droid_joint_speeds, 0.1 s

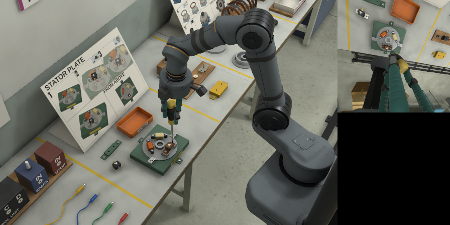R joints 10 -35 12 116 -19 57 -53, 508 90 209, 7 -3 -100, 91 -42 7, 38. Torso joints 770. Base. Camera -126 826 1274, 45 -51 -73, -74 -67 1

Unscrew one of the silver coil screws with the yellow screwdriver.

[-0.31, 0.40, 0.09, -0.12, -0.12, 0.24, 1.92, 0.83, 0.000, 0.000, 0.000, 0.00]
